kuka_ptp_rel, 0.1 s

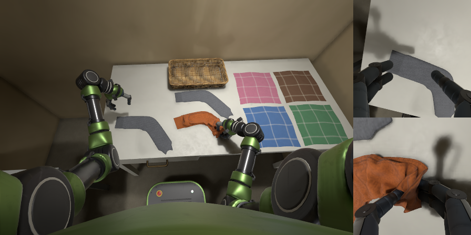R joints 28 -13 105 51 -73 106, 436 -279 819, 18 15 -97, -75 -62 -24, 19, tips 0 -20 146, 12 17 146, -12 16 146. L joints 15 20 88 42 -104 102, 583 281 927, 0 0 -100, 25 -97 0, 65, tips 0 42 146, 12 -40 147, -12 -40 147. Torso joints 677. Base. Head -3 62. Camera 97 -2 1664, 47 -2 -88, -5 -100 0

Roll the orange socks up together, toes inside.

R: PTP_REL {A1 -0.07, A2 0.04, A3 0.02, A4 -0.03, A5 0.01, A6 0.11}
R: GRIP(15.8)
R: SET_thumb({thumb_x 0.0, thumb_y 1.9, thumb_z -0.5})
R: SET_index({index_x 0.0, index_y -2.8, index_z -0.8})
R: SET_middle({middle_x 0.0, middle_y -3.5, middle_z -0.9})
L: GRIP(65.2)
